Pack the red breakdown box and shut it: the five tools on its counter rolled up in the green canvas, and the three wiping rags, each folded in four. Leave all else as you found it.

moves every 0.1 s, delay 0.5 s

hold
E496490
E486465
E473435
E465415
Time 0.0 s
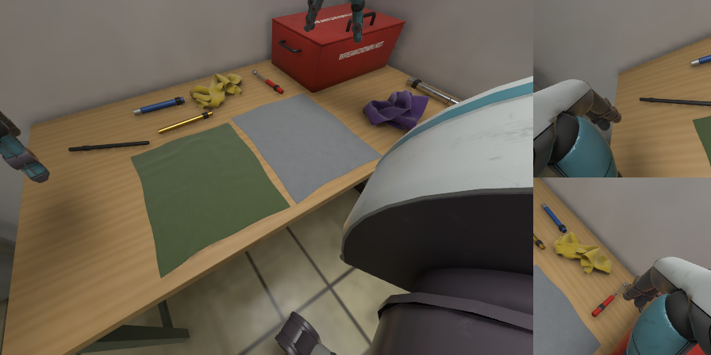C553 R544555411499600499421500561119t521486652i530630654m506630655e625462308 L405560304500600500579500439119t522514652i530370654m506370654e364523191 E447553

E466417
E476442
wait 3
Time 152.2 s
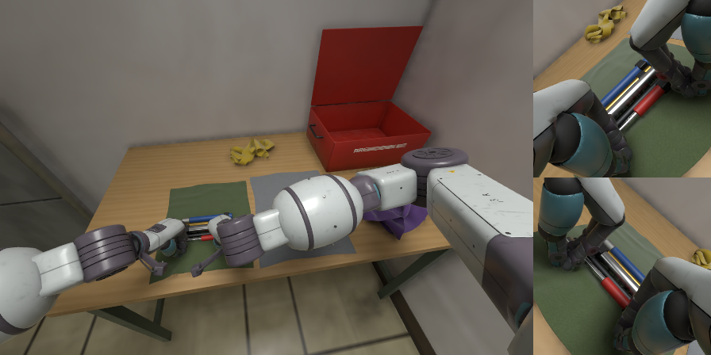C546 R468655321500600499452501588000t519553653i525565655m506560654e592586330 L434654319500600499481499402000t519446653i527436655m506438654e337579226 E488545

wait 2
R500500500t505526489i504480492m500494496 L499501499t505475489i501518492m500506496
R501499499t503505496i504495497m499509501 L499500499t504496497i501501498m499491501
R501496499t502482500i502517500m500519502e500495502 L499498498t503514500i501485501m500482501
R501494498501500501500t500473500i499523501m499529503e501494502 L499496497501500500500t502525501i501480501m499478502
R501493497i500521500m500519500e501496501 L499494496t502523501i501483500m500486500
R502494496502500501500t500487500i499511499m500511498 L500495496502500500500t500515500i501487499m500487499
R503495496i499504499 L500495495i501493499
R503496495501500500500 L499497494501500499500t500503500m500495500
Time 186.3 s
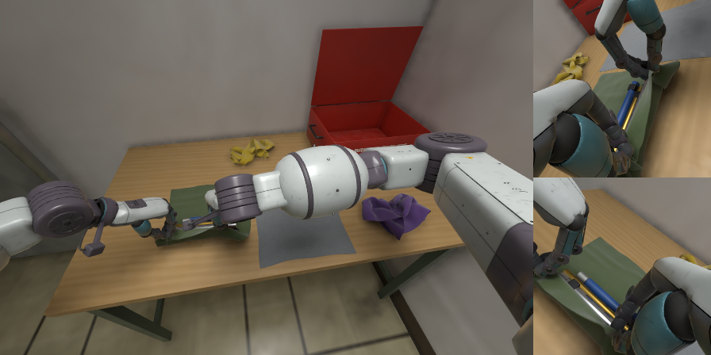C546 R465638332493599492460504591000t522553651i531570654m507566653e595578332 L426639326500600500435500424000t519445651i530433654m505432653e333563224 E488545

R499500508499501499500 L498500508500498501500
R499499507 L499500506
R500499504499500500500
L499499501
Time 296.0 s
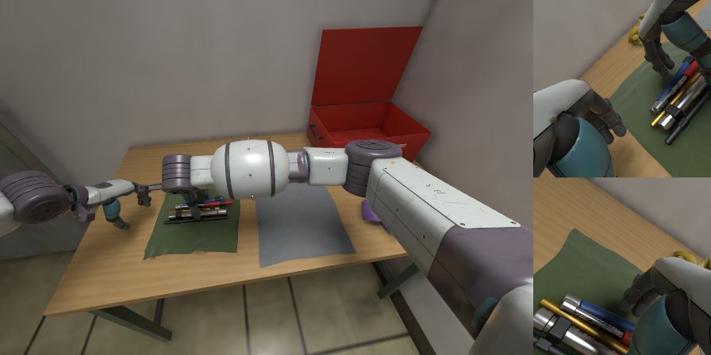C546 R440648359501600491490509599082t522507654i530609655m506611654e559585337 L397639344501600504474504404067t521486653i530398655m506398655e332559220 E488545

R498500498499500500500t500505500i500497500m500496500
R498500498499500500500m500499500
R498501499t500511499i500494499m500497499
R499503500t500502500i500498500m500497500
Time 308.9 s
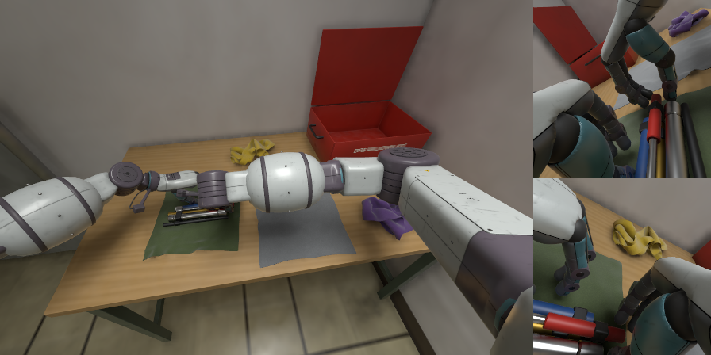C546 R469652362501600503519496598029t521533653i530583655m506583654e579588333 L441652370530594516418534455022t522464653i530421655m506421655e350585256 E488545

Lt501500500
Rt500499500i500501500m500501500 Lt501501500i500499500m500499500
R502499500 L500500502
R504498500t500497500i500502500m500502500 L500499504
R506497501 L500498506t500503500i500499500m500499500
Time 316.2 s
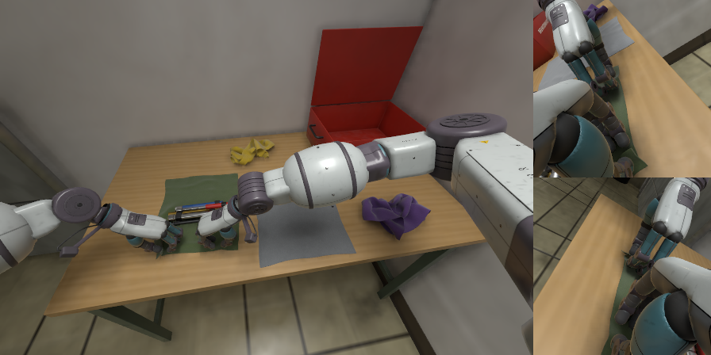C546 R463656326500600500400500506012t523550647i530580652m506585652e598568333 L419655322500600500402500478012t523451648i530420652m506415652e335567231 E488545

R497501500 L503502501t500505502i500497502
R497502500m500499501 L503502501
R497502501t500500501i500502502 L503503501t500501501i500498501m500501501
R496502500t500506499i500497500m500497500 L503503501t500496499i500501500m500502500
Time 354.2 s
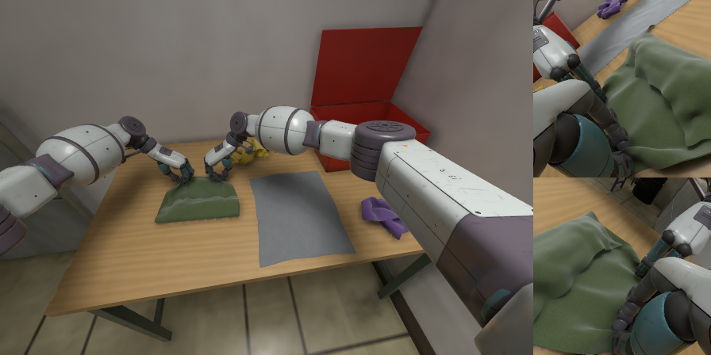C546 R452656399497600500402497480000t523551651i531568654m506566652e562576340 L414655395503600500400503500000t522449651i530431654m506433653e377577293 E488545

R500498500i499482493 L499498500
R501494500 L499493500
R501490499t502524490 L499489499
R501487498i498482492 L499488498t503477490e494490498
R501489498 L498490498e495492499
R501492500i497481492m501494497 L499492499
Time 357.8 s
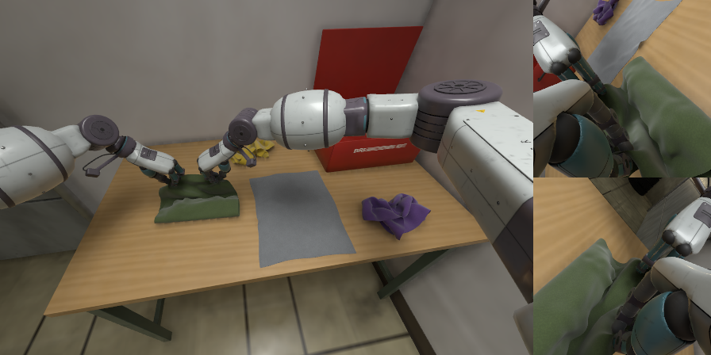C546 R456636378496596528401501483000t521552651i530568654m506566653e588554339 L415635374496596527400496496000t522449651i531431654m506432654e348566263 E488545

R503513477508502501500 L501513475508499501500
R503513481507501501500 L501514479507499500500
R503510486506501501500 L500512485506499500500
R502507493 L500507491
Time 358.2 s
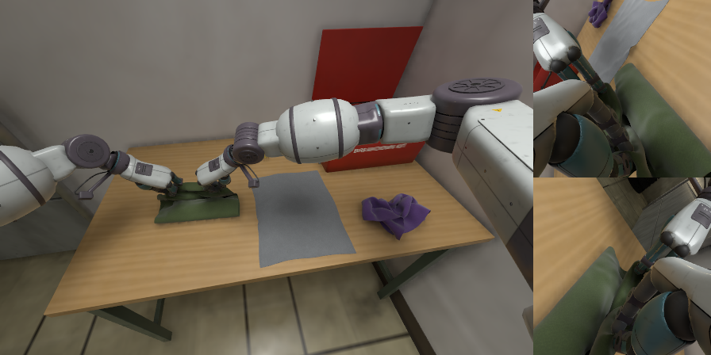C546 R457637367494592538401500484000t521552651i530568654m506566653e593553337 L417636363494592538400496494000t522448651i531431654m506432654e341565250 E488545

R501503498
L499501499
hold
hold
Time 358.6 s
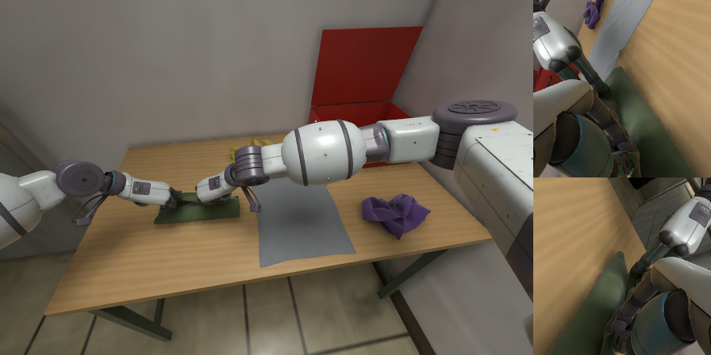C546 R458641358493588548401499486000t521552651i530568654m506567653e598562335 L418640355493588548400496493000t522448651i531431654m506432654e337565239 E488545

hold
R501503498502500500500 L499504497501500500500
R502506495503501501500 L499507494503499500500
R502510491504501501500 L500510489504499501500
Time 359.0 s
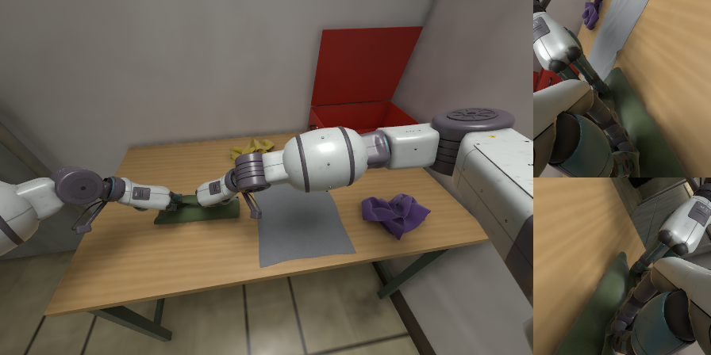C546 R459642357492587549401499486000t521552651i530568654m506567653e599565333 L418641353493587549400496492000t522448651i531431654m506432654e337566236 E488545

R502512488504501501500 L500511487504499501500
R502513487505501501500 L501513485504499500500
R503513487504501501500e504519493 L500513486504499500500
R503512487504501501500e504516494 L501512486504499500500
R503511487e503514494 L501512486
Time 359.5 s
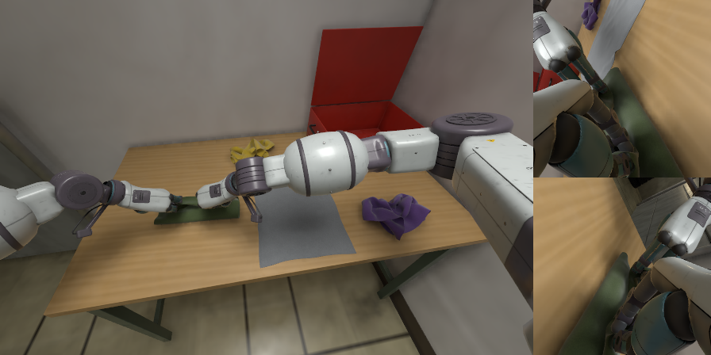C546 R459644356492585551401499486000t521552651i530568654m506567653e599567333 L418643352492585551400496492000t521448651i531431654m506432654e336566235 E488545

R503510488502501500500 L500510487501500500500
R503506492 L500507490501500501500
R502505495
hold
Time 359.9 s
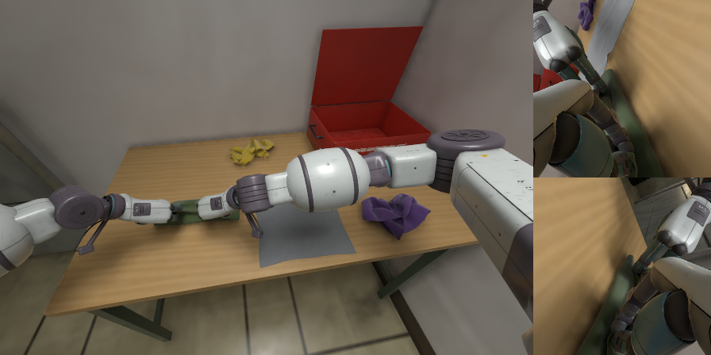C546 R459648351491582556401498487000t521552651i530569654m506567653e601575330 L419647347492582556400496491000t521448651i531431654m506432654e335567230 E488545

hold
hold
hold
R502501500t503518493i500485494m500497498 L498501498t503483493i498512495m501504497
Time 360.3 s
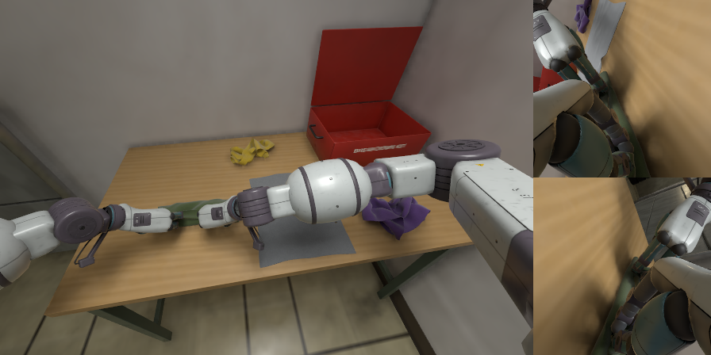C546 R460651346491581558401498487000t521552651i530569654m506567653e602580328 L419650343491581558401496491000t521448651i531431654m506432654e334568226 E488545

R503501500t501494500i500507500m500515502 L497501498t501507501i499492501m500487501
R504500500t500465503i500527501m500534502 L496501497t500534503i499470502m500469501
R504500499t501462503i499532501m500538501 L497500497t501539503i500463501m500466501
R503499499t500464500 L498500498t500536501
R503500499t500482499i500517499 L498500498t500518499i500487499m500484499
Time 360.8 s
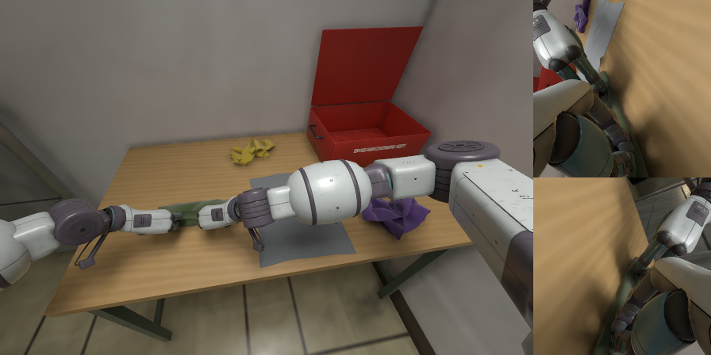C546 R460651346491581558401498487000t521552651i530569654m506567653e602580328 L419650343491581558401496491000t521448651i531431654m506432654e334568226 E488545

R502500499i500509499 L498500498m500493499
R502500499 L498499498m500498500
R503499499 L498499498m500501500
R503499499 L498499498
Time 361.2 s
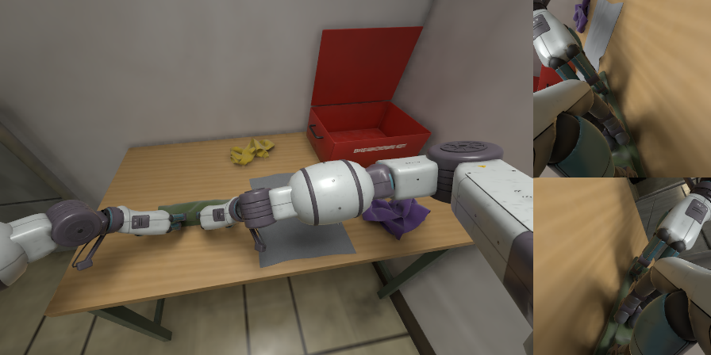C546 R461651346491581558401498488049t522525654i530592656m506597656e603580328 L418651342491581558401496490049t521475654i530405656m506404655e334567225 E488545

R503500499 L498500498
R503499498 L498499497499500499500
R507494494496502500500 L496494492496497498500
R510488489492504501500 L494488487493495496500
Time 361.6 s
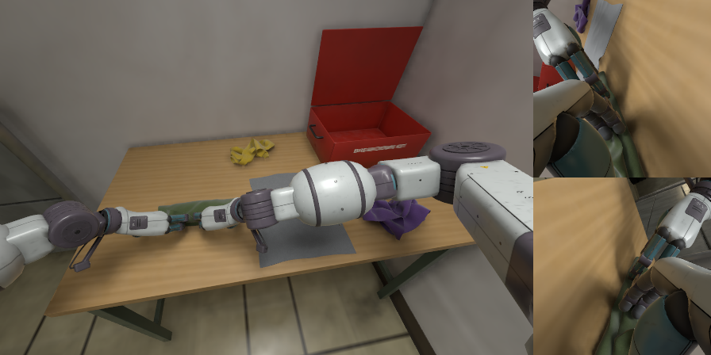C546 R462651345491581558401498488080t521507653i530608655m506608655e604580327 L417650341491581558401496490080t521492653i530393655m506391654e334567224 E488545

R512484487490506502500 L492484484491494495500
R512484486489506502500 L492484483491494495500
R512484487489506502500 L492485483491493495500
R511485488490506502500e511488498 L492486485491492494500
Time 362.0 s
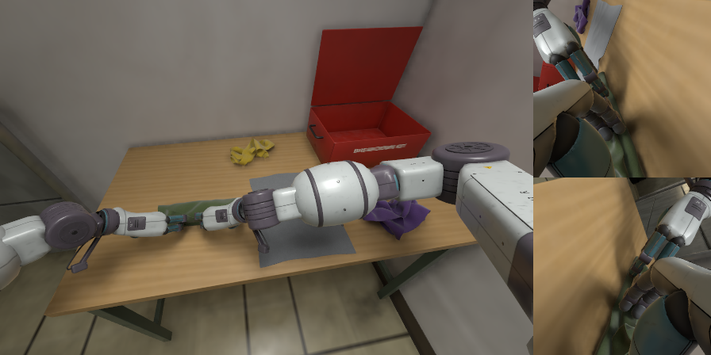C546 R463651345491581558401498488080t521507653i530608655m506608655e605580327 L416650340491581558401496490080t521493653i530392655m506392655e334566222 E488545

R508488494490509501500 L494488492491490494500e498490494
R503490500491511501500 L496490499491488495500
R500491505491513501500 L498491504492486496500
R500492506491514502500 L498492505492486496500
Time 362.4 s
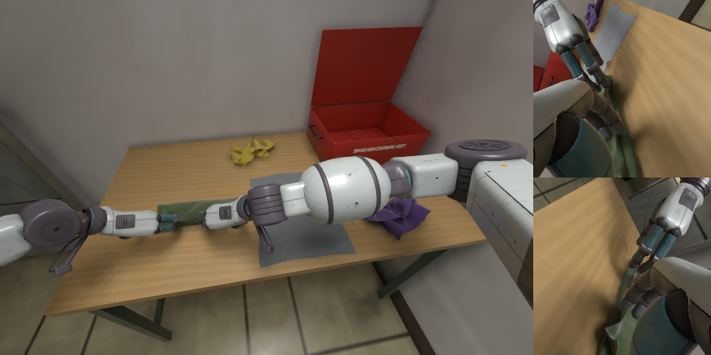C546 R468646340493587548400495495080t521507653i530608655m506608655e610577325 L414645334492587548401500483080t521493653i530392655m506392655e332563217 E488545

R500491506492514502500 L497491504493486495500
R501491505492514502500 L497491504493485495500
R501491504492513503500 L497492503493485495500
R502491505492513503500 L497491503494486494500
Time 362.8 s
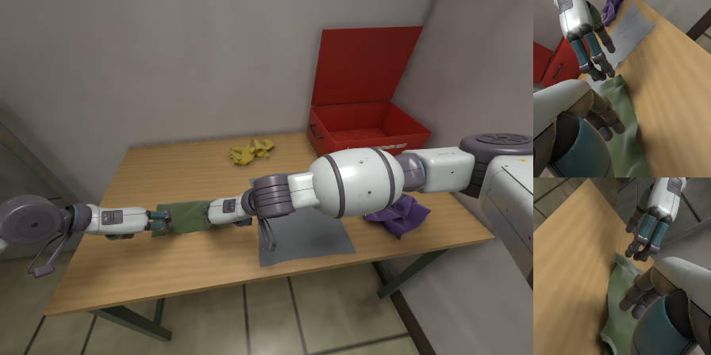C546 R471640336496593537401493507080t522507653i530608655m506608655e613574325 L411639329493593536405505470080t521493653i530392655m506392655e331558214 E488545

R502492505492514504500 L496491503494486494500
R501492505493513504500e501501499 L497492503495486494500
R501495502496508503500 L498495502497491496500
hold
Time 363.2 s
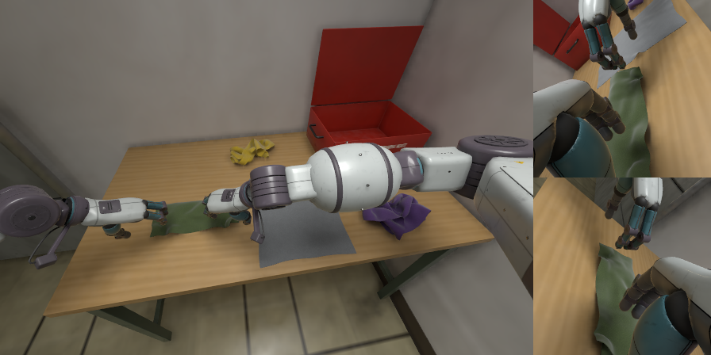C546 R471637338500597526404492527080t522507653i530608655m506608655e612575325 L410636330493597524413506450080t521493653i530392655m506392655e331558214 E488545

R500501500
hold
hold
R498500504498504500500t500499500i500501500m500501500 L503500505498496499500t500501500i500498500m500499500
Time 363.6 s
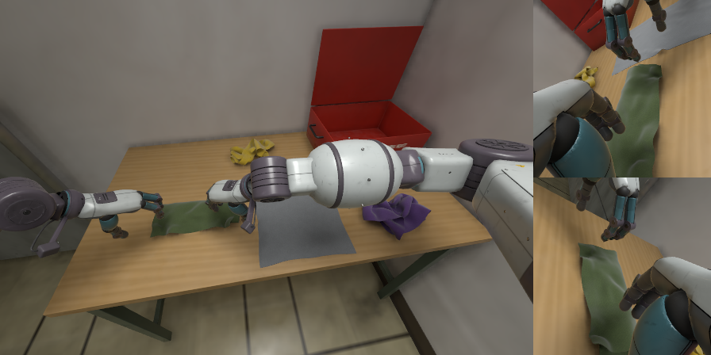C546 R472634339498599515411492546080t522507653i530608655m506608655e612576324 L409633331497599515426507434080t521493653i530392655m506392655e331557214 E488545

R496500509496508501500i500502500m500502500 L507500510496492497500
R494500515493513502500t500497500i500504500m500504500 L512501517494488496500t500503500i500496500m500497500
R493502519492516503500t500499500i500502500m500502500 L514501522494486495500t500501500i500498500m500498500
R490502521492517504500t500497500i500503500m500503500 L516502525494484495500t500504500i500497500m500496500
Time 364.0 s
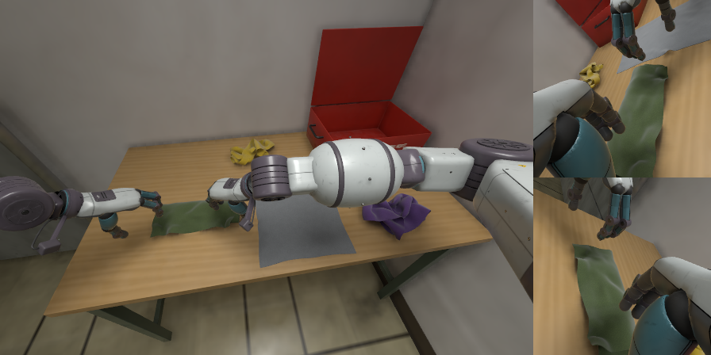C546 R472633340498599514413491548080t522507653i530608655m506608655e612576324 L409633331498599514428508431080t521493653i530392655m506392655e331557214 E488545

R489503522493518504500e484509505 L516502526495482495500t500502500i500499500m500498500
R488503522495518503500t500497500i500503500m500503500e482508506 L517503526495482495500t500503500i500497500m500497500
R487504522496518503500 L518504527496482496500i500498500m500499500
R487507521497517502500t500498500 L518507526498484497500t500502500m500498500
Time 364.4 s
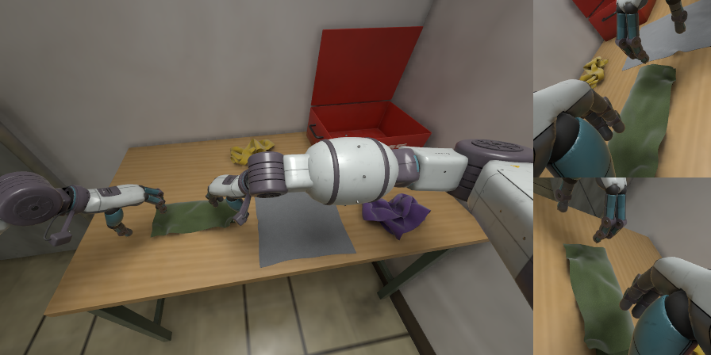C546 R471633343498600509418493557084t521506653i530610655m506610655e610578325 L411633335500600509435507424083t521494653i530390655m506390655e332558219 E488545

R487510519498516502500i500501500m500501500 L517509525499485498500i500499500e511512529
R487512518499515502500 L515512524499486498500e511512527
R487514516499514502500 L515514523499486499500e512514527
R488518515499512501500 L514518521499487499500e513517524
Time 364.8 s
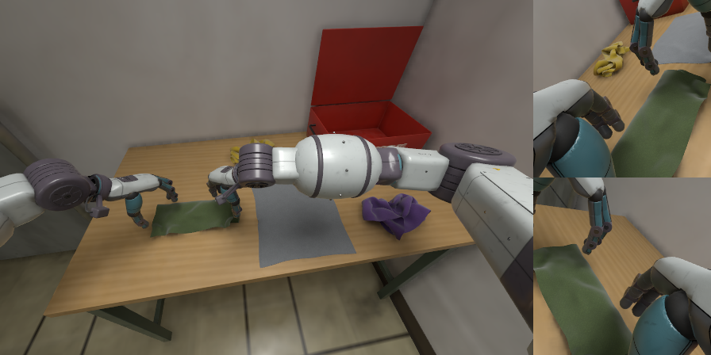C546 R466634351494600499435496576090t521503653i530613655m505613655e604581327 L418634344506600501455504411089t521497653i530387655m506387654e335563231 E488545

R489520513499510501500 L512519518500489499500
R493518509500507500500 L507518512500493500500
R497516503 L503517505
R500511500501501500500e499503499 L501512501
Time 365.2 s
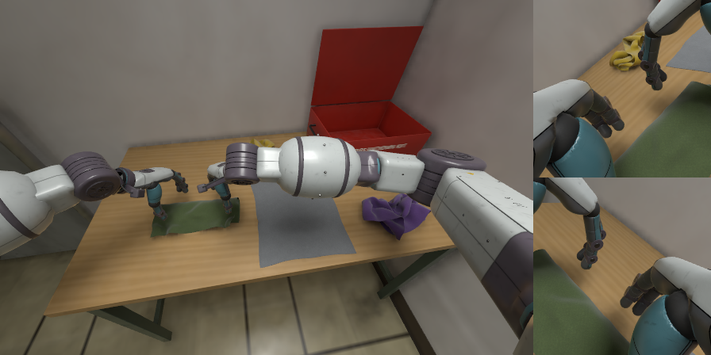C546 R461638358490599497454498589093t521501653i530615655m505615655e596587328 L425637355511599499475502403092t521499653i530386655m506385654e339567242 E488545

R501509499 L501510498
R500507499 L500507498
R500506499 L500506499
hold
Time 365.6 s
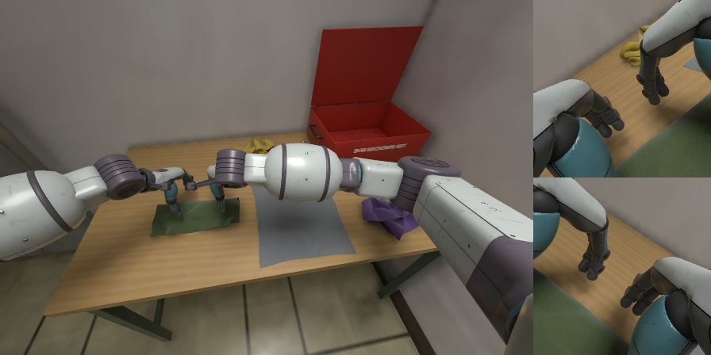C546 R457645364489599496467500594093t521501653i530615655m505615655e588592328 L430644362512599499490500400093t521499653i530385655m506385654e344574250 E488545

hold
hold
hold
hold
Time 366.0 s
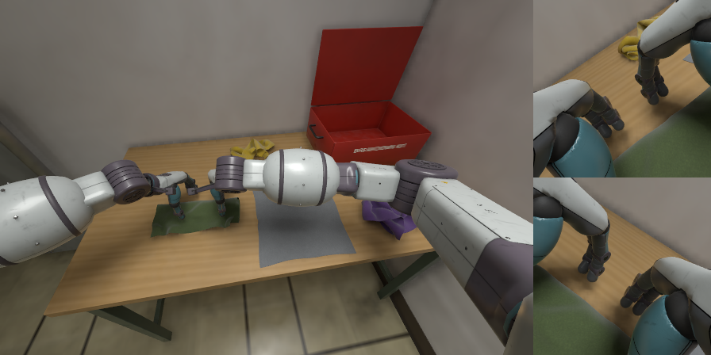C546 R457649364489599497468499595093t521501653i530615655m505615655e588594328 L430648362512599499491500400093t521499653i530385655m506385654e345576251 E488545

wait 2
R500502500 L500502500
R500504500 L500504500
R500505500 L500505500
R500505501 L499505500
hold
L500502500
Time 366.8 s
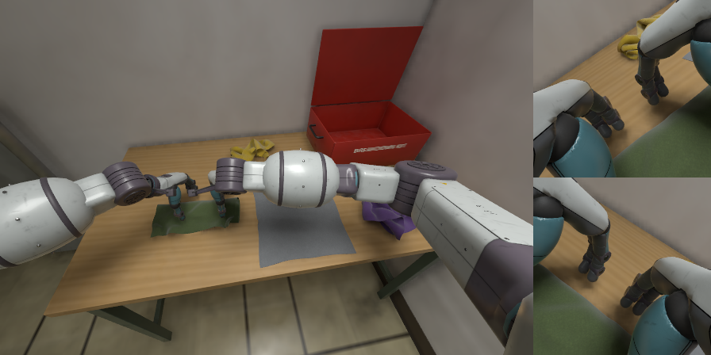C546 R457650364489599497468499595093t521501653i530615655m505615655e588594328 L430649362512599499491501400093t521499653i530385655m506385654e345576251 E488545

Lt499500500
hold
hold
R500502500 L500502500
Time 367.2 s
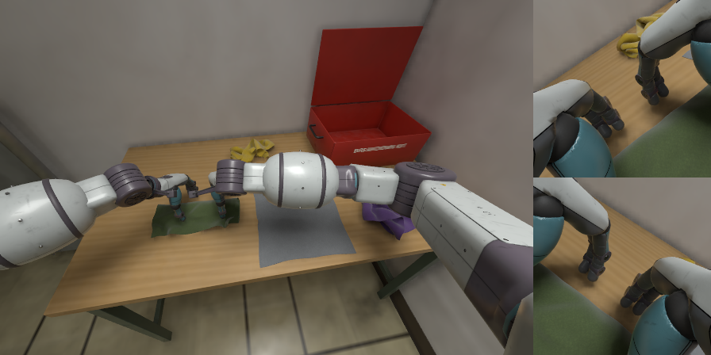C546 R457652364489599497468499595093t521501653i530615655m505615655e588595328 L430650362512599499491501400093t522499653i530385655m506385654e345577251 E488545

R500503500 L500503499
R500504500 L500503499
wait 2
R500501501t499502500
Lt498499501
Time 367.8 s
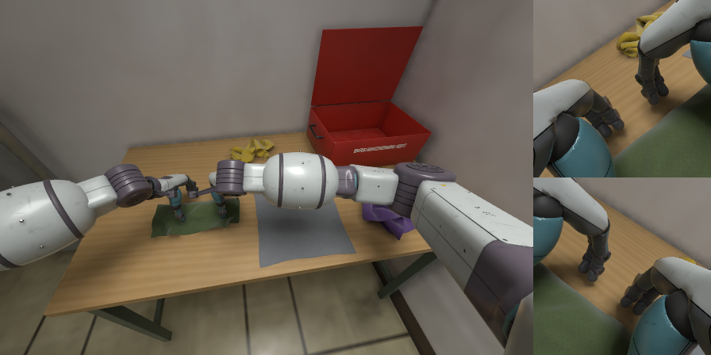C546 R457652364489599497468499595094t522501653i530615655m505615655e588595328 L430651362512599499491500400093t522500653i530385655m506385654e345577251 E488545

R500501500
R500501499 L500501499
R501501497t499502500 L500502497
R501502496t499502500 L500502495t499498500
R501502494 L500502494
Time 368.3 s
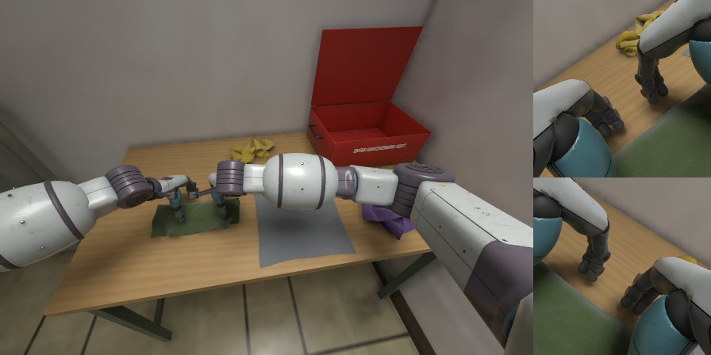C546 R457653364489599496468500595094t522500653i530615655m505615655e588595328 L430652362512599499491500400094t522500653i530385655m506385654e345578251 E488545

R501502494 L501502494t499499499
R501502494 L501502494
R500502494t500499500 L502502495
R500503494 L502503495t500501500
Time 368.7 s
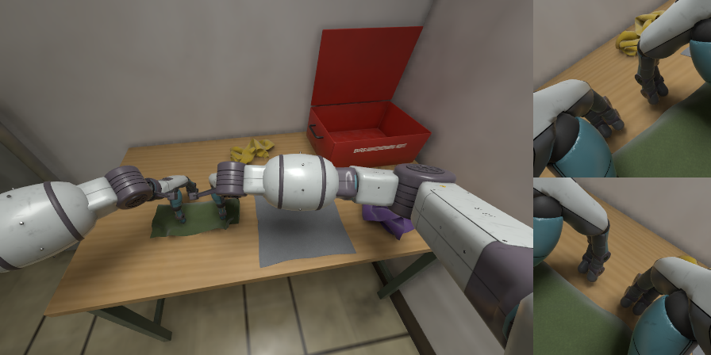C546 R457653363489599497468499595093t522501653i530615655m505615655e588596327 L430652361512599499491500400093t521499654i530385655m506385654e345578251 E488545

R501503494 L501503494t501501500
R501503495 L501503494t501501500e498498497
R501502495 L501502494
R500502495e501499500 L501502495
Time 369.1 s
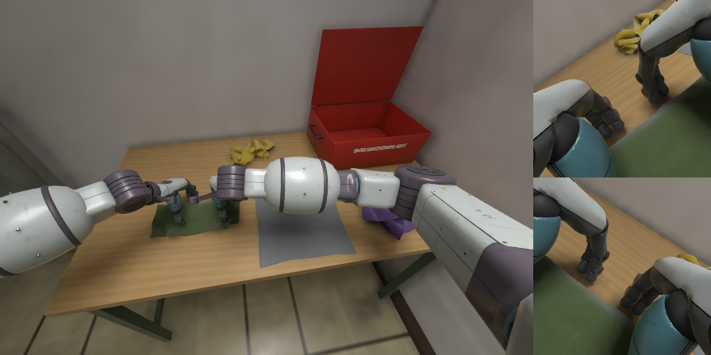C546 R457654360489599497468499595092t521502653i530615655m505615655e589597326 L430652358512599499491501400092t520498653i530385655m506385654e344578249 E488545

R501502495e501498500 L500502496
L500502497
R500502498
hold
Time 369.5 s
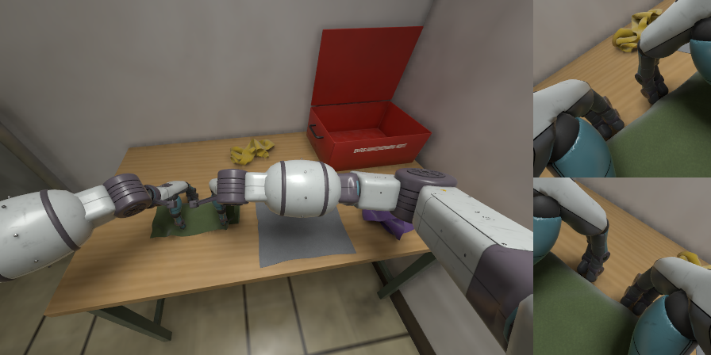C546 R458655358489599497468499595093t521501653i530615655m505615655e589598326 L431654356512599500491501400092t521499653i530385655m506385654e344578247 E488545

hold
Ri500499500 Li500501499
hold
hold
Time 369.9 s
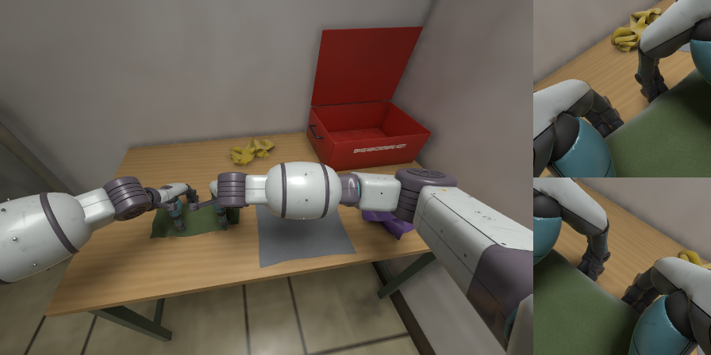C546 R458655357489599497468499595093t521501653i530616655m505615655e590598326 L431654355512599500491501400093t521499653i530384655m506385654e343578247 E488545

R500499499i500498500
Li500501501
Lm500501500
hold
Ri501499500
hold
Rt501502500i500497500m500498500 Lt500498500i500501500m500502500
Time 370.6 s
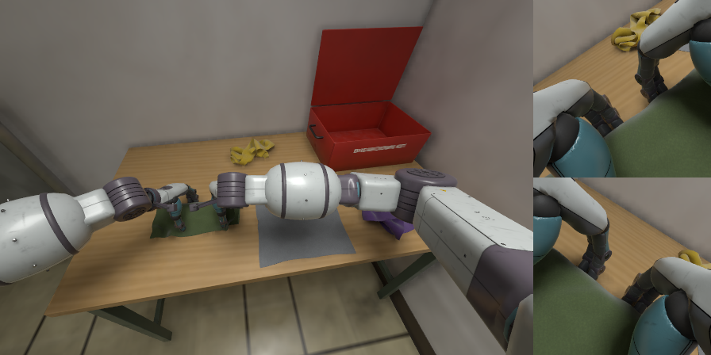C546 R458656357489599497468499595093t521501653i530615655m505615655e589598326 L431654355512599500491501400093t521499653i530384654m506384654e343578247 E488545

R499500501t501504501m500499500 L500501501500500500500t500496500i500502500
R499501502501500501500t501511501i500493501m500497500 L500501502501500500500t501488501i500507501m500504500
R499501502t501519501i500487501m500494500 L500501502t501480500i500513501m500508500
R499501502t501524499i500484500m500492499 L501501502t501476499i500516500m500509500
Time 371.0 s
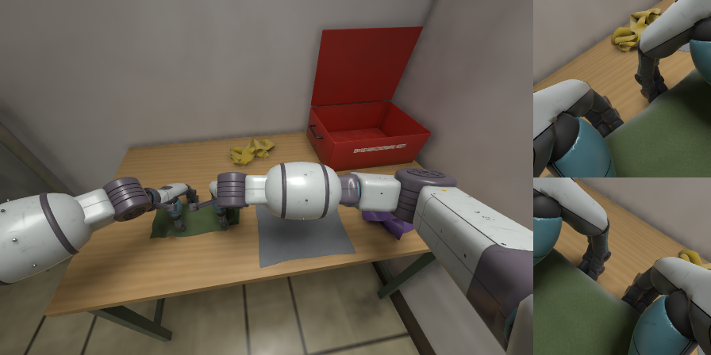C546 R458655357489599497468499595093t521501653i530615654m505615655e589598326 L431654355512599500491501400093t521499653i530385655m506384654e343578246 E488545

R499501503501500500500t501522498i500486499m500492499 L501501503t501479498i500515499m500509499
R499501504t500522497i500485499m500494499 L500501504t500479498i500516499m500508500
R499502504t500522497i500483499m500495500 L500502504i500516499
R499502504i500482499m500495500 L501503504t500483498i500513499m500505500
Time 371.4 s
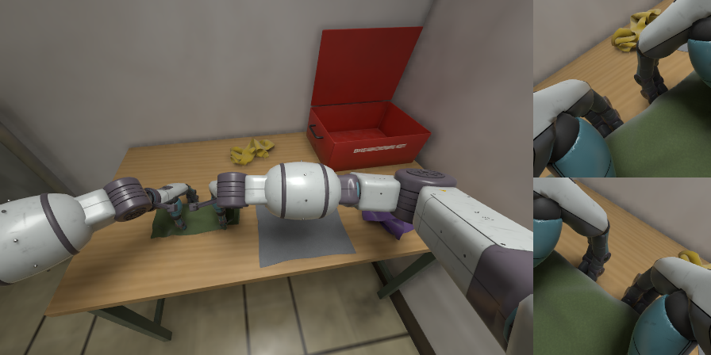C546 R458656357488599498468499595084t522507654i530611655m505612655e589598326 L431655355512599501491502400083t522492654i530389655m506387654e343579247 E488545

Rt499516499i500485500m500497500 L501503503t499487499i500510500m500503500
Rt499512499i500488500 Lt499490499i501507500m500502500
R500503502t499507499m500499500 Lt499492500
Ri500494500m500498501 L499502501501500500500t499492500i500506500m500502500
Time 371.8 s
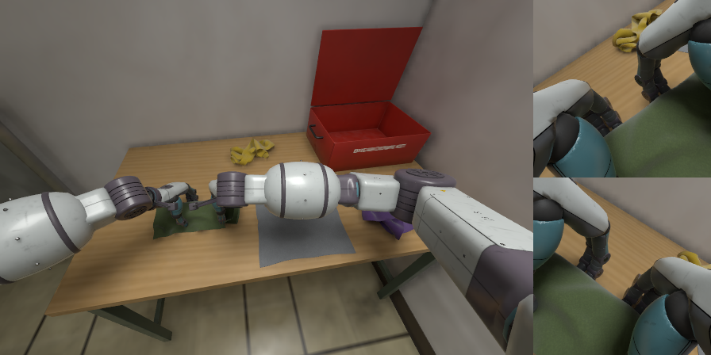C546 R457655358488599498468498595073t523513654i530608655m506603654e589598326 L431654356512599501491502400072t523487654i529393655m506396654e344579248 E488545

Rt499500500i500497499 Lt499486499i500509500m500504500
Rt499496501i501500500m500501501 Lt500482498i500511499m500505499
Rt499493501i500502500m500502500
Rt499493500i500502500 Lt499483498
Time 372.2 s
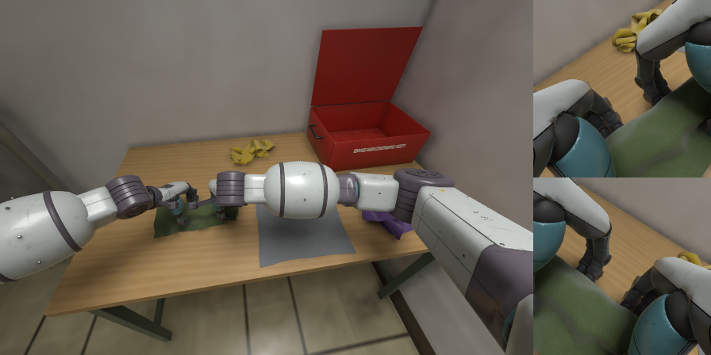C546 R457655359488599498468498595057t523523653i529599655m505600654e589598326 L431654357512599500491501400069t523486653i530396655m506397654e344579248 E488545

Rt499495500i500502500m500501500 Lt499485499i500510500
Rt499497500 Lt499487499i500508500m500504500
Rt499498500 Lt499489499m500503500
Li500507500
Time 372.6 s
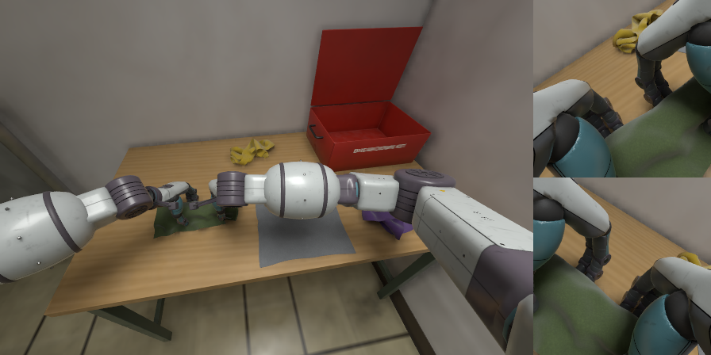C546 R457655359488599498468498595059t522520653i530599654m505600655e589598326 L431654357512599501491502400068t523486653i530397655m506398654e344579248 E488545

Lt499490500
hold
Rt500501500
Rt500504500i500497500m500498500 L500502500t499483498i500511499m500505499
R500499500t501509500i500495500m500497500 L500501501t500475497i499516499m500508499
R500498500t501518498i500489499m500494498 L500499501t500474496i499517498
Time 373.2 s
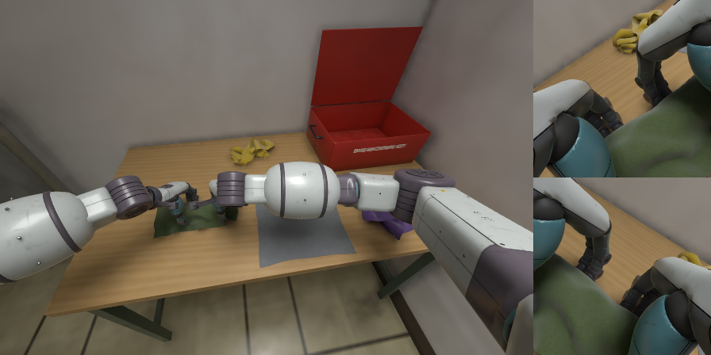C546 R457656359488599498468498595068t521513653i530601655m505601655e589598326 L431654357512599501491502400068t523486653i530397655m506398655e344579248 E488545

R500497501t501524496i500484498m501491498
R500497501t501522496i500484498m501490498 L499499500t500474496i500517498m501508498
R500498500t501519496i500484497m500492499 L499500500i500517498m501509498
R499499500t501517497i499484498m500493500 L499502500t499479497i500517499m501510499
R499500500t500512498m500495500 L499503500i500516498m500509499
R499500500t501514497i499484497m500494499 L499503500t500481497i500516498m500509499
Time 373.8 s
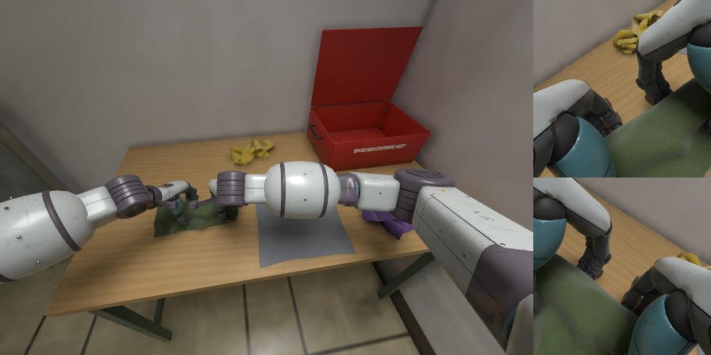C546 R457655359488599498468498595052t522524653i530596654m505596654e589598326 L431653357512599501491502400065t523484653i529398654m505399655e344579248 E488545

R500499500t501513497i500485497m500494499 L499502500t500479496i499516498m500510499
Rt500509498i500488498m500495499 Li499516498
R500499499t500505499i500491499m500497500 L499503499t500478495i499516497m500509498
Rt500503500i500494500m500498500 Lt500477495i500516497m500509498
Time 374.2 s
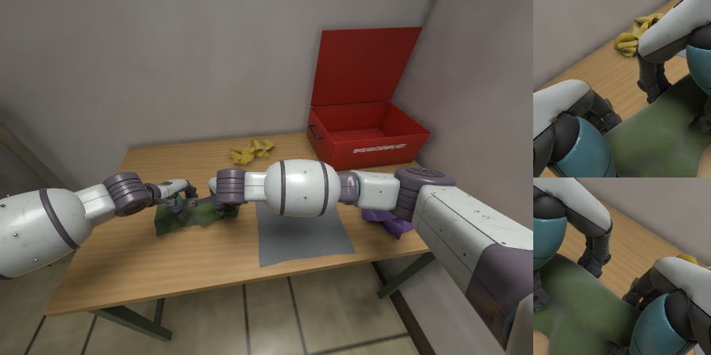C546 R457653359488599498468498595034t522534651i530591654m506587653e589597326 L431651357512599501491502400051t523474652i530403654m506403654e344578248 E488545

Rt500501500m500498500
R500500500t499500501i500495500 Lt501480496i500512498
Lt501485498i499508499m500507499
Rt499500500i500496499m500499500 Lt500490499i499504500m500505499
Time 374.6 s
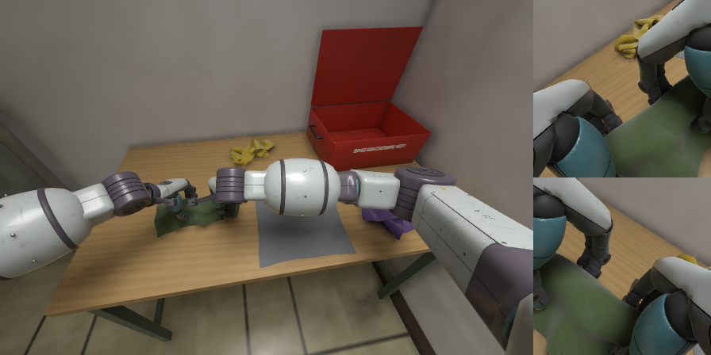C546 R457653359488599498468498595033t522534652i530588654m506586654e589597326 L431651357512599502491503400048t523475653i530406654m506406654e344578248 E488545

Lt500492499
Lt500490498i500504499m500506499
Lt500489498i500505499
Lt500488498
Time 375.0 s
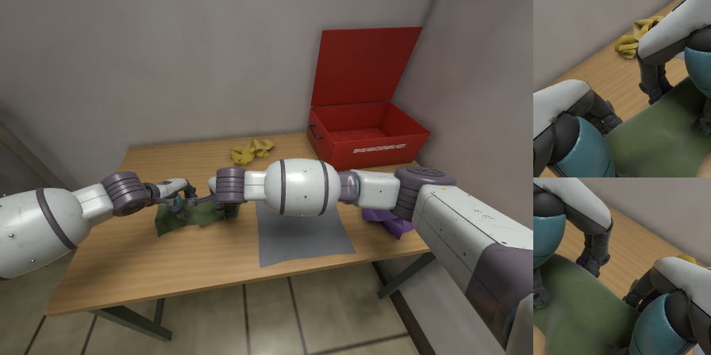C546 R457653359488599498468498595035t522531653i530588655m506585654e589597327 L431650357512599502491503400041t522471652i530412653m506407654e343578248 E488545

Ri500498500 Lt500486498i500506500m500506499
Li500506499m500507499
Lt500485497i500507499
Rt500500501 Lt500483496i500508498m500508498
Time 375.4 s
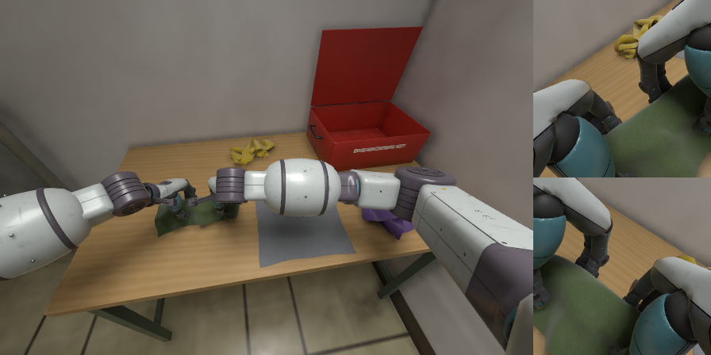C546 R457652359488599498468498595035t521530653i530587654m506585654e589597326 L431650357512599502491503400042t522472653i530412653m506407654e343578248 E488545

Li500509498
Lt500484497i500508499
Rt500501500 Lt500486497i499506499
Ri500497500 Lt500487498m501507499
